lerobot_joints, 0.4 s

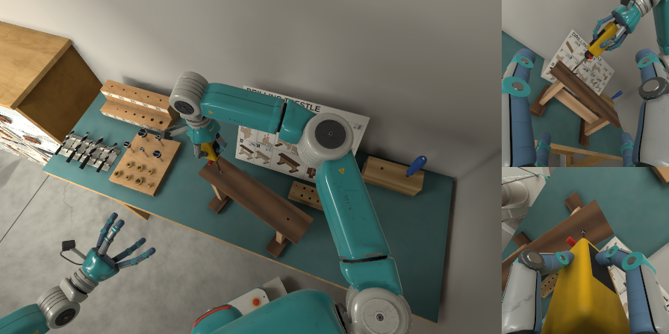R joints 97 37 -72 67 -81 98 -80, 542 -139 347, 0 0 -100, 65 -76 0, 34, tips 0 -25 122, 23 0 121, 0 23 121, -24 0 121. L joints 87 77 -114 129 -90 -32 -11, 417 132 309, 45 -89 -8, 5 -6 100, 126, tips 0 73 123, 73 0 123, 0 -73 123, -73 0 123. Torso joints 571. Base. Camera 116 -114 1025, 42 -13 -90, -42 -91 -7
{"right_j1.pos": 96.6, "right_j2.pos": 37.4, "right_j3.pos": -71.8, "right_j4.pos": 67.4, "right_j5.pos": -80.8, "right_j6.pos": 98.0, "right_j7.pos": -79.6, "right_grip.pos": 27, "right_thumb_x.pos": 0.0, "right_thumb_y.pos": -24.6, "right_thumb_z.pos": 121.6, "right_index_x.pos": 23.3, "right_index_y.pos": 0.0, "right_index_z.pos": 121.4, "right_middle_x.pos": 0.0, "right_middle_y.pos": 23.2, "right_middle_z.pos": 121.4, "right_ring_x.pos": -24.5, "right_ring_y.pos": 0.0, "right_ring_z.pos": 121.3, "left_j1.pos": 86.6, "left_j2.pos": 77.0, "left_j3.pos": -114.3, "left_j4.pos": 129.5, "left_j5.pos": -89.5, "left_j6.pos": -32.2, "left_j7.pos": -10.8, "left_grip.pos": 100, "left_thumb_x.pos": 0.0, "left_thumb_y.pos": 72.8, "left_thumb_z.pos": 123.3, "left_index_x.pos": 72.6, "left_index_y.pos": 0.0, "left_index_z.pos": 123.2, "left_middle_x.pos": 0.0, "left_middle_y.pos": -72.6, "left_middle_z.pos": 123.4, "left_ring_x.pos": -72.6, "left_ring_y.pos": 0.0, "left_ring_z.pos": 122.9, "t1.pos": 571.0, "forward.pos": 0.0, "left.pos": 0.0, "turn_left.pos": 0.0}

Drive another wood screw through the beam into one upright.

{"right_j1.pos": 95.3, "right_j2.pos": 37.2, "right_j3.pos": -72.4, "right_j4.pos": 67.9, "right_j5.pos": -81.2, "right_j6.pos": 97.1, "right_j7.pos": -79.1, "right_grip.pos": 15, "right_thumb_x.pos": 0.0, "right_thumb_y.pos": 15.3, "right_thumb_z.pos": 90.5, "right_index_x.pos": -23.8, "right_index_y.pos": 0.0, "right_index_z.pos": 73.4, "right_middle_x.pos": 0.0, "right_middle_y.pos": -24.7, "right_middle_z.pos": 72.7, "right_ring_x.pos": 23.4, "right_ring_y.pos": 0.0, "right_ring_z.pos": 73.6, "left_j1.pos": 86.7, "left_j2.pos": 76.9, "left_j3.pos": -114.2, "left_j4.pos": 129.2, "left_j5.pos": -89.5, "left_j6.pos": -32.1, "left_j7.pos": -10.6, "left_grip.pos": 100, "left_thumb_x.pos": 0.0, "left_thumb_y.pos": 72.7, "left_thumb_z.pos": 123.3, "left_index_x.pos": 72.7, "left_index_y.pos": 0.0, "left_index_z.pos": 123.1, "left_middle_x.pos": 0.0, "left_middle_y.pos": -73.0, "left_middle_z.pos": 122.9, "left_ring_x.pos": -73.2, "left_ring_y.pos": 0.0, "left_ring_z.pos": 123.0, "t1.pos": 570.5, "forward.pos": 0.1, "left.pos": 0.0, "turn_left.pos": 0.0}
